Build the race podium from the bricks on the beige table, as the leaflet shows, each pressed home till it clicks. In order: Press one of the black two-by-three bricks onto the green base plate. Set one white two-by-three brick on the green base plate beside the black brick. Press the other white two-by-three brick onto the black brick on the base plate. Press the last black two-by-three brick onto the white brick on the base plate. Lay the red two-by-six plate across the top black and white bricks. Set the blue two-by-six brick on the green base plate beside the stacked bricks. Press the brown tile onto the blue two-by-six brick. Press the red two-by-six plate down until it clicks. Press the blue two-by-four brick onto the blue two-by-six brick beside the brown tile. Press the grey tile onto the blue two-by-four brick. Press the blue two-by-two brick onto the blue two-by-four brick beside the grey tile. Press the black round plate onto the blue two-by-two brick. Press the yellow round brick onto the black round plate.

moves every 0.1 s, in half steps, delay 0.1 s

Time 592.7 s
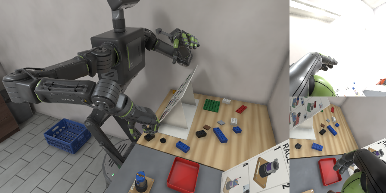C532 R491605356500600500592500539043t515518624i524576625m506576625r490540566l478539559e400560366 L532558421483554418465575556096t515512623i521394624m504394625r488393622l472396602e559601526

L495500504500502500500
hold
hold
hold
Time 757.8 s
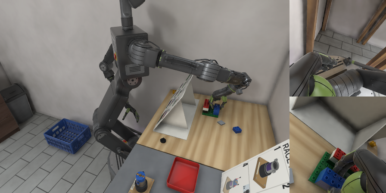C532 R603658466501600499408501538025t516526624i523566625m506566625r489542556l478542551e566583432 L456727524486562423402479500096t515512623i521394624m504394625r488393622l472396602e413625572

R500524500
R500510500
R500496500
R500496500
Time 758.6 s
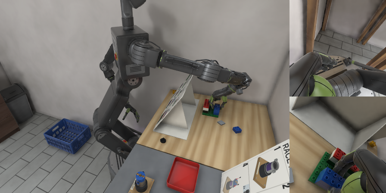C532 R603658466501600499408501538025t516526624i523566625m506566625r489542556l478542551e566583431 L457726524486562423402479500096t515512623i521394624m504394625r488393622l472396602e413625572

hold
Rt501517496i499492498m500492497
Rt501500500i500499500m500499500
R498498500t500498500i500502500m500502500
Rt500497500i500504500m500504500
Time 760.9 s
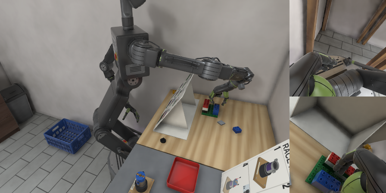C532 R603651466500600500408500538040t515519625i523575626m506574625r490540566l479539559e566580428 L457726524486562423402479500096t515512623i521394624m504394625r488393622l472396602e413625572

Rt500475499i494523499m500472460
Rt500476497i494522496m501480456
Ri495512497m501492471
Rm501498490
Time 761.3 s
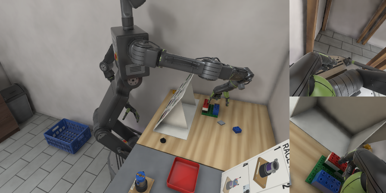C532 R603651466500600500408500538065t515493624i517602625m506544581r490540566l479539559e566580428 L457726524486562423402479500096t515512623i521394624m504394625r488393622l472396602e413625572

Rm500500496
hold
hold
R498496500t500501501i500499501e502492500
R499480496500504500500t500515501i500489502
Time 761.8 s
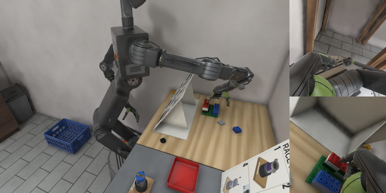C532 R603651466500600500408500538071t515488623i515605624m506544574r490540566l479539559e566580428 L457726524486562423402479500096t515512623i521394624m504394625r488393622l472396602e413625572

R499466487500512500500t500517498
R497480464500532500500i500486496
R494504441500552500500t500509492i500489492
R495522431500562500500t501511485i500488485
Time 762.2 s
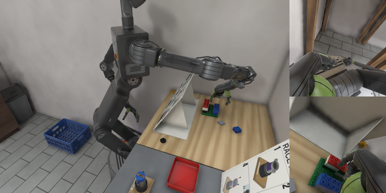C532 R603647461500600499415500553046t515505621i515589624m506544574r490540566l479539559e565577422 L457727525486562423402479500096t515512623i521394624m504394625r488393622l472396602e413625572

R495528431500564498500t501511486i501489486e457502417
R495534433500562498500t500506498i501495500m500500499e455498425
R495538439500554500500t500503497i501498496m500500501
R496540460500536500500t500504499i500496498m500500499
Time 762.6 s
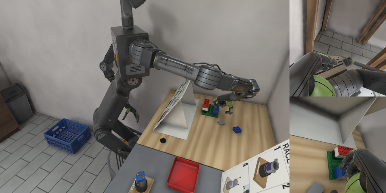C532 R602654446500600499448500585029t516516611i516578613m506544574r490540566l479539559e556577404 L457726524486562423402479500096t515512623i521394624m504394625r488393622l472396602e413625572

R498538483500518500500t501511495i502488493m500500497r500500497l500500497
R500524498t500500498i500500498m499500500r500500501l500499500
Rt500497499m500500501r500500501
R500498502m500500502l500500502
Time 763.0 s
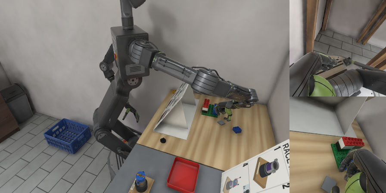C532 R602661442499600500459500591021t516522607i517572607m506544573r490540565l479539558e553580401 L457726524486562423402479500096t515512623i521394624m504394625r488393622l472396602e413625572

hold
hold
hold
R500520500
R502544499500502498500
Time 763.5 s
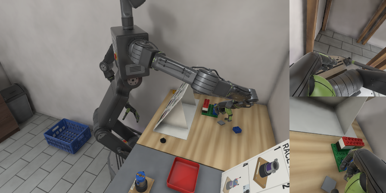C532 R602660442500600500459500591027t516518607i516576607m506544574r490540566l479539560e553580401 L457726524486562423402479500096t515512623i521394624m504394625r488393622l472396602e413625572

R500554498
R500546500500502500500
R500526500
R500508502
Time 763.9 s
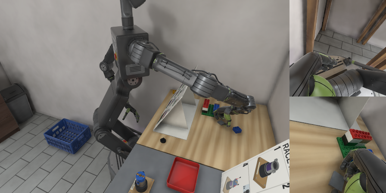C532 R602670441500600500460500592027t516518607i516576607m506544574r490540566l479539560e554586404 L457726524486562423402479500096t515512623i521394624m504394625r488393622l472396602e413625572

hold
hold
Rt501505500i501496501
hold
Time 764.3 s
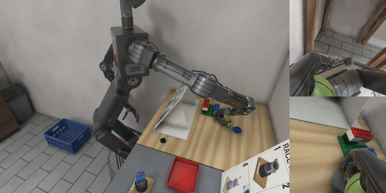C532 R602671441500600500460500592027t516518606i516576607m506544574r490540566l479539560e554587405 L457726524486562423402479500096t515512623i521394624m504394625r488393622l472396602e413625572

hold
Ri500495501
hold
Rt500501500i500495501
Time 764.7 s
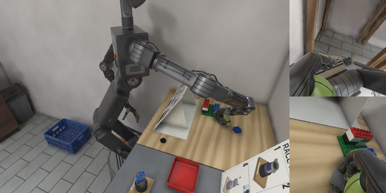C532 R602671442500600500460500592019t517523606i517571607m506544574r490540566l479539560e554587405 L457726524486562423402479500096t515512623i521394624m504394625r488393622l472396602e413625572

Rt499496500i500495501
hold
Ri501495500
Ri501495500
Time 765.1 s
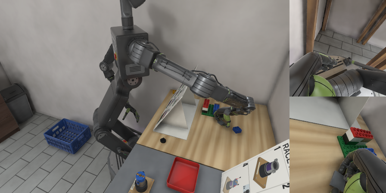C532 R602671442500600500460500592020t516520606i517566607m506544574r490540566l479539560e554587405 L457726524486562423402479500096t515512623i521394624m504394625r488393622l472396602e413625572

hold
Rt500501500i499500500
Rt501505499i500498499m500500499r500500499l500500499
Rt501508499i501495498m500500497r500500497l501500497
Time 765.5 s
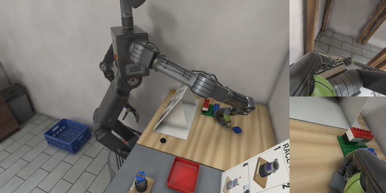C532 R602671442500600500460500592019t516520606i518563607m506544574r490540566l479539560e554587405 L457726524486562423402479500096t515512623i521394624m504394625r488393622l472396602e413625572

R500498500i501493498
R500482500i501492497m500500497r500500497l501501497
R500462502500502500500m500500497r500500497l501500497
R500432508500508500500t499504497m500500497e489456468
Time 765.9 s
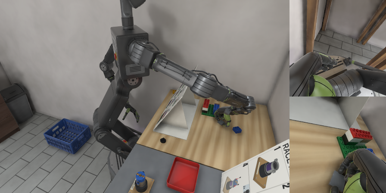C532 R602669441500600500460500592016t518523608i517565608m506544571r490540563l479540556e554586404 L457726524486562423402479500096t515512623i521394624m504394625r488393622l472396602e413625572

R497416518500518500500m500500497r500500497l500500498e485448461
R497430534500538500500e474458456
R495460550500554500500m500500497r500501497l500500498e473472462
R495478559500562500500e475476469
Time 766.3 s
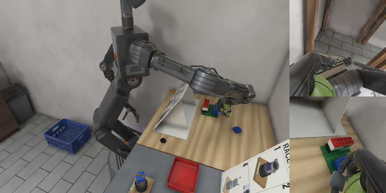C532 R602655446500600500480500598016t518523607i517565608m506544567r490540560l479540554e550577396 L457727524486562423402479500096t515512623i521394624m504394625r488393622l472396602e413625572

R497484559500562498500m500500497r500501498l500501498
R496488557500562498500
R495492552502558499500
R496506540502542499500t498504497m500501499r499501499l500501499
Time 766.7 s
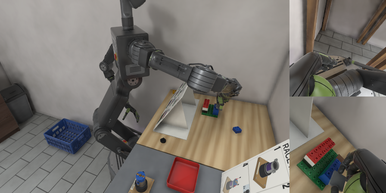C532 R601652458501600500525500597016t518523607i517565608m506544564r490541557l478541552e546573392 L457726524486562423402479500096t515512623i521394624m504394625r488393622l472396602e413625572

R498518524502522500500
R499516512502510500500
Rr500502499
hold
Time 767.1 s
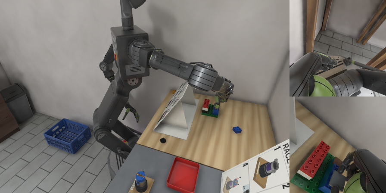C532 R601655463501600501540499592016t517523607i517565608m506545563r490542556l478541551e547572392 L457726524486562423402479500096t515512623i521394624m504394625r488393622l472396602e413625572

hold
R502502499500502506500
R504506499503502513500
R504512501505502514500
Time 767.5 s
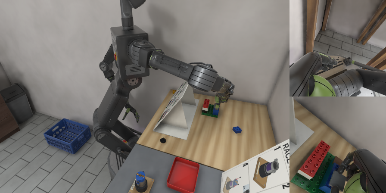C532 R601655463498600502541499591016t517523607i517565608m506545563r490543556l478542551e548572393 L457726524486562423402479500096t515512623i521394624m504394625r488393622l472396602e413625572

R501516502504502509500
hold
R500502500
hold
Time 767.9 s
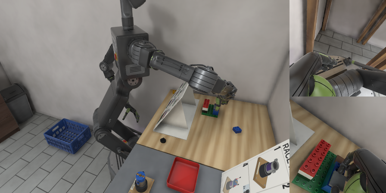C532 R601658463492600504542500591016t517523607i517565608m506545563r490543556l478542551e549575394 L457726524486562423402479500096t515512623i521394624m504394625r488393622l472396602e413625572

hold
R500504502
R500508502500502502500
hold
R500504502500500500500
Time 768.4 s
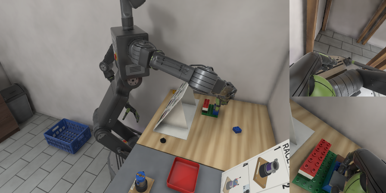C532 R601659463492600504542500591016t517523607i517565608m506545563r490543556l478542551e549575394 L457726524486562423402479500096t515512623i521394624m504394625r488393622l472396602e413625572

hold
hold
R500506500
R500510500e505500505
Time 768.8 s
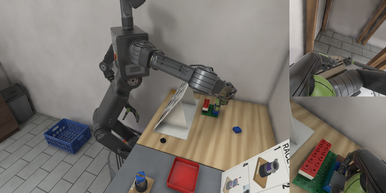C532 R601659463492600504542499591016t517523607i517565608m506545563r490543556l478542551e549575394 L457726524486562423402479500096t515512623i521394624m504394625r488393622l472396602e413625572

R500512500
R500510500
R500506500t498504498
R500502500
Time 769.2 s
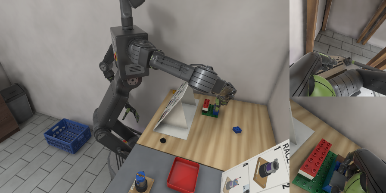C532 R601659463492600505542499591017t517523607i517565607m506545563r490543556l478541551e549575395 L457727524486562423402479500096t515512623i521394624m504394625r488393622l472396602e413625572

hold
R500502500
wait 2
Rt499502499i501495498
Rt500499500i500499500
Rt500498500i500502500
Rt499495501i499504500
Rt499494501i499508500m500499503r500499502l500499501
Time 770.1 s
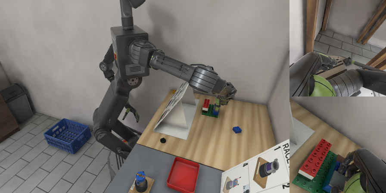C532 R601659463492600504542499591018t517522608i517566607m506545563r490543556l478541551e549575395 L457726524486562423402479500096t515512623i521394624m504394625r488393622l472396602e413625572

Rt500497499i499509500m500500506r500497503l501497503
Rt501501498i499508501m500498507r500499505l501498505
Ri499506501m500500506r500499503
R500494502t500502499m500500505r500501505l500500502
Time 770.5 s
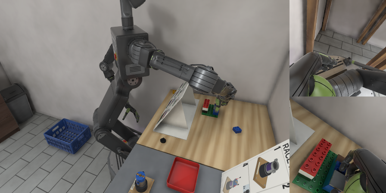C532 R601659463492600504542499591025t516518607i517573606m506544569r490541559l479539554e549575395 L457726524486562423402479500096t515512623i521394624m504394625r488393622l472396602e413625572

R500482500499500498500r500499505l500500502
R500478498496500493500i500500501m500500502
R499486498493500488500i500497500m500500501
R499494498493500488500r500500501l501500502
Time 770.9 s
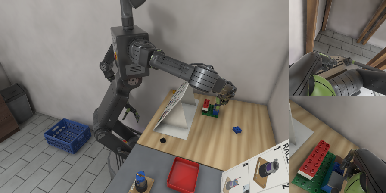C532 R601657462494600503542500591025t516520606i516577608m506544573r490540565l478539557e548573394 L457726524486562423402479500096t515512623i521394624m504394625r488393622l472396602e413625572

Ri500497500
hold
Rl500500501
hold
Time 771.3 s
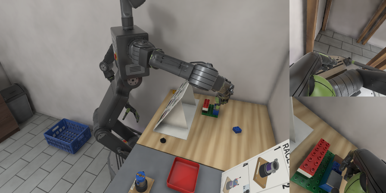C532 R602656462500600500542500591023t516520606i516573608m506544574r490540566l479539559e548571393 L457726524486562423402479500096t515512623i521394624m504394625r488393622l472396602e413625572

hold
Rt501504500i501494500
Rt501511500i501488500
Rt501512500
Rt500501500i500499499
Rt500497500i500498500
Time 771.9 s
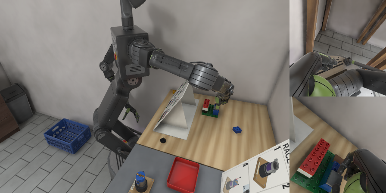C532 R602656462500600500542500591009t517529606i518563608m506544574r490540566l479539559e548571393 L457726524486562423402479500096t515512623i521394624m504394625r488393622l472396602e413625572

Rt500499500i500498499
Rt500499499i501494499m500500499r500500499l500500499
Rt500502500i500499500m500500501r500499500l500500501
Rt500501500i500499500m500500501r500499500l500500501
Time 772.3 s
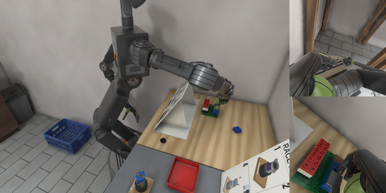C532 R601656462500600500542500591009t517528606i518561607m506544574r490540566l479539559e548571393 L457726524486562423402479500096t515512623i521394624m504394625r488393622l472396602e413625572

Rt500505499i500498499m500500499r500500499l501500499
Rt500501500i500499500m500501500r500501500l501500500
Rt501503499i501497499m500500499r500501499l500500499
R500500502t500502501i499502501m500500501r500500501l500500501
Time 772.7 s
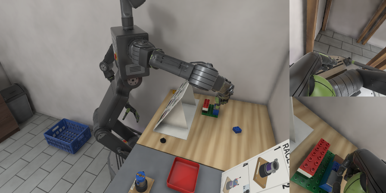C532 R602656462500600500542500591006t517531606i518560607m506544573r490540565l479539559e548571393 L457726524486562423402479500096t515512623i521394624m504394625r488393622l472396602e413625572

R500506502
R500512502
R500516502i500501500
R500516500
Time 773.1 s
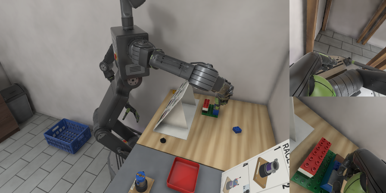C532 R602658462500600500542500591004t517533607i518561607m506544574r490540566l479539560e548572393 L457726524486562423402479500096t515512623i521394624m504394625r488393622l472396602e413625572

R498520500
R498520500t500499501
Ri499502502
R498514500i499502503
R498494500
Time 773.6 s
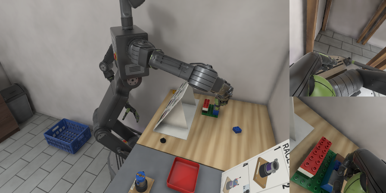C532 R602659462501600501542499591003t517533605i518560606m506544574r490540566l479539560e548573394 L456726524486562423402479500096t515512623i521394624m504394625r488393622l472396602e413625572

R499470498e496480493
R500456500e494472490
R500458502
R498476501i500499499
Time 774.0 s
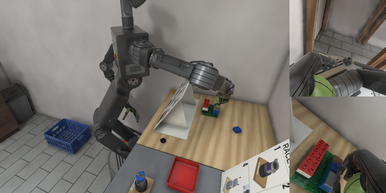C532 R602654462500600500542500591005t517533607i518562609m506544574r490540566l479539560e548570392 L457726524486562423402479500096t515512623i521394624m504394625r488393622l472396602e413625572

hold
hold
hold
hold
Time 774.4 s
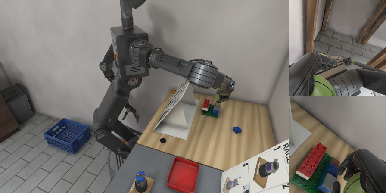C532 R601651462500600500542500591005t517532607i518561608m506544574r490540566l479539560e547569392 L457726524486562423402479500096t515512623i521394624m504394625r488393622l472396602e413625572

R500498502
R501498502
hold
hold
R500498502
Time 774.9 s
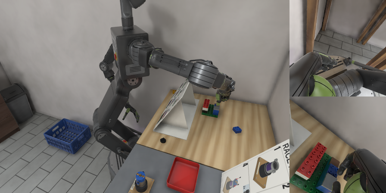C532 R602651462500600500542500591005t517532607i518561608m506544574r490540566l479539560e547569392 L457726524486562423402479500096t515512623i521394624m504394625r488393622l472396602e413625572

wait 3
R500500502
R502510500
R504520499
R504524499
R501522502
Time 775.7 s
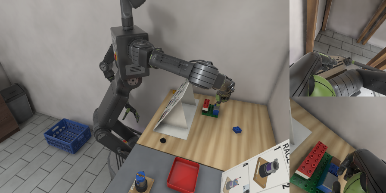C532 R602653462500600500542500591005t517532607i518561608m506544574r490540566l479539560e548570393 L457726524486562423402479500096t515512623i521394624m504394625r488393622l472396602e413625572

R500518502
R501516502
R500518502
R500518502
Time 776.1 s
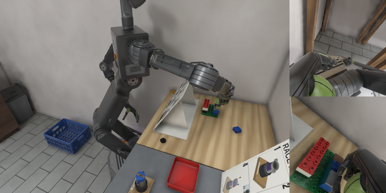C532 R602658462500600500542500591005t517532607i518561608m506544574r490540566l479539560e549572394 L457726524486562423402479500096t515512623i521394624m504394625r488393622l472396602e413625572

R498520500
R499524498
Ri499502502
R497518497
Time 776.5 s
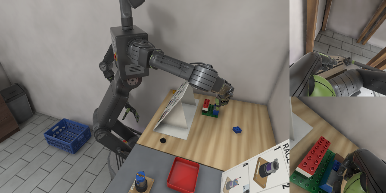C532 R603659462501600501542499591004t517533605i518560606m506544574r490540566l479539560e549573394 L456726524486562423402479500096t515512623i521394624m504394625r488393622l472396602e413625572

R497496497i499503503
R497470497
R500456500i499502503
R500456502i500499500e496476493
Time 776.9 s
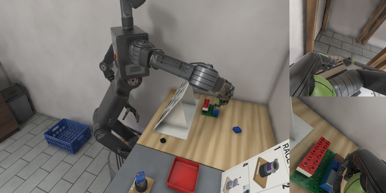C532 R602657462500600500542500591005t517533606i518562608m506544574r490540566l479539560e548572393 L457726524486562423402479500096t515512623i521394624m504394625r488393622l472396602e413625572

R498474501
R500490502
Ri500499499
hold
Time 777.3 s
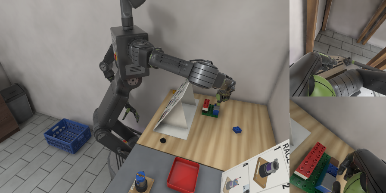C532 R602651462500600500542500591005t517532607i518562609m506544574r490540566l479539560e547569392 L457726524486562423402479500096t515512623i521394624m504394625r488393622l472396602e413625572

hold
Rt501497504i499504506m500500504
Rt501488513i498517515m499503520
Rt500472517i500532516m498523542
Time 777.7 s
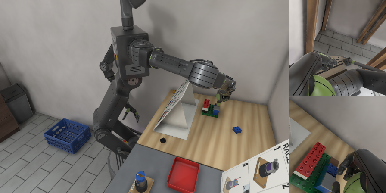C532 R602651462500600500542500591008t518531609i517564612m506543577r490540566l479539560e548569392 L457726524486562423402479500096t515512623i521394624m504394625r488393622l472396602e413625572

Rt497461512i506536509m499553545
Rt498471505i506523502m499552529
Rt498483499i506512499m502535509
Rt499494498m502517500
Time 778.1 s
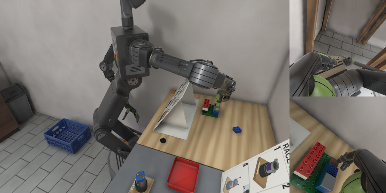C532 R602651462500600500542500591091t516492624i522602625m504593626r490540566l479539560e548569392 L457726524486562423402479500096t515512623i521394624m504394625r488393622l472396602e413625572

Ri502503499m502510500
hold
Rm500503500
R500494500t500513501i500488501m500491499
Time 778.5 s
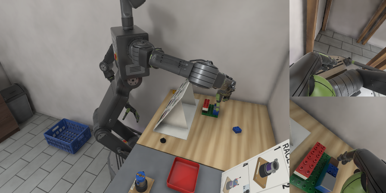C532 R602651462500600500542500591096t515488623i524606624m507606626r490540566l479539560e548569392 L457726524486562423402479500096t515512623i521394624m504394625r488393622l472396602e413625572

R500478498500498500500t500518502i500484502m500488500
R505464487498494500500t500516501i500486501m500488500
R517462459496480499500t500514500i500489500m500487500
R528472433496468501500t500512500i500490500m500488500
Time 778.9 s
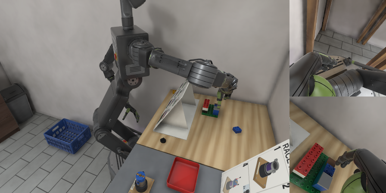C532 R603646459500600499538501592071t515505624i524590626m507593625r490540566l479539560e546568391 L457726524486562423402479500096t515512623i521394624m504394625r488393622l472396602e413625572

R534490416495460503500t500506500i500489500m500488500
R535504410495456503500t500504500i500495500m500489500
R535510410495456503500t500503500i500495500m500495500e526514527
R534516414496456501500i500497500m500496500e532518537
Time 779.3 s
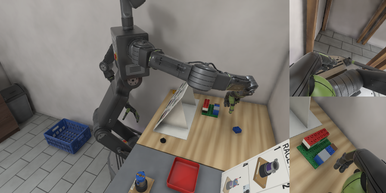C532 R610644441500600496510504599049t515514624i524579626m507578625r490540566l479539560e546570391 L457726524486562423402479500096t515512623i521394624m504394625r488393622l472396602e413625572

R532528424496460499500t500499500i500499500m500499500e536526546
R524542438496468501500t500506499i499496499m500495499r500500499l500500499e534532554
R514542462496482499500t500501500i500498500m500499500r499500500l501500500
R506534485496494499500t500507499i500496499m500497499r500500499l500500499
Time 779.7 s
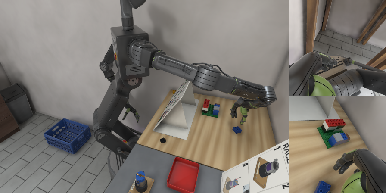C532 R616651426501600494484506599042t515518624i523576625m506575625r490540566l479539559e554576401 L457726524486562423402479500096t515512623i521394624m504394625r488393622l472396602e413625572

R500518498t500499500i500501500m500502500r500500501l500500501
R498502501498500500500l500501500
Rm500502501l501500500
R500498500
